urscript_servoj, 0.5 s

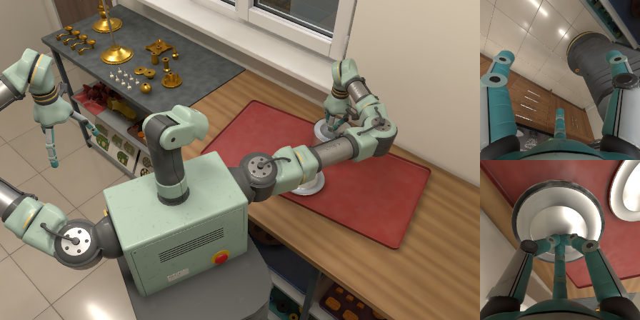R joints 104 96 -100 84 -129 113 67, 305 -670 911, 2 -1 -100, 43 90 0, 0, tips 0 -7 147, 7 4 147, -7 4 147. L joints 117 41 -85 109 -110 131 -65, 412 188 1116, 0 0 -100, 0 -100 0, 142, tips 0 82 147, 71 -41 147, -71 -41 147. Torso joints 315. Base. Camera -542 122 1919, 61 -30 -73, -44 -90 0
servoj([1.8115, 1.6770, -1.7458, 1.4699, -2.2506, 1.9662, 1.1632]) # right
rq_move(255) # right
set_thumb([0.000, -0.007, 0.147]) # right
set_index([0.007, 0.004, 0.147]) # right
set_middle([-0.007, 0.004, 0.147]) # right
servoj([2.0363, 0.7139, -1.4811, 1.9047, -1.9261, 2.2817, -1.1333]) # left
rq_move(0) # left
set_thumb([0.000, 0.082, 0.147]) # left
set_index([0.071, -0.041, 0.147]) # left
set_middle([-0.071, -0.041, 0.147]) # left
set_torso([0.315])
set_base([0.000, 0.000, 0.0000])

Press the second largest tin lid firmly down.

servoj([1.8271, 1.6871, -1.7826, 1.4669, -2.2489, 1.9648, 1.1564]) # right
rq_move(198) # right
set_thumb([0.000, 0.018, 0.130]) # right
set_index([-0.023, -0.013, 0.122]) # right
set_middle([0.025, -0.014, 0.120]) # right
servoj([2.0442, 0.7088, -1.4818, 1.8985, -1.9239, 2.2877, -1.1367]) # left
set_torso([0.312])
set_base([0.000, 0.000, 0.0001])
